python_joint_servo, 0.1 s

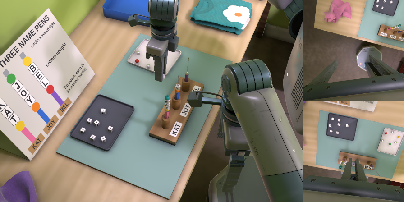R joints 116 27 -106 114 -71 77 -78, 515 -77 206, 2 1 -100, -34 -94 -1, 14. L joints 132 63 -94 133 127 -101 73, 363 300 332, 0 0 -100, 0 -100 0, 128. Torso joints 625. Base. Camera 513 771 1098, 2 -64 -77, -100 -3 0
right.servo_j([2.028, 0.466, -1.849, 1.994, -1.240, 1.347, -1.355])
right.gripper.move(0.014)
left.servo_j([2.300, 1.091, -1.636, 2.317, 2.220, -1.759, 1.279])
left.gripper.move(0.128)
torso.move(0.625)
base.move(0.000, 0.000, 0.000)

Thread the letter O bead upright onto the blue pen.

right.servo_j([2.079, 0.525, -1.828, 2.124, -1.195, 1.357, -1.295])
right.gripper.move(0.011)
left.servo_j([2.300, 1.091, -1.637, 2.315, 2.218, -1.760, 1.278])
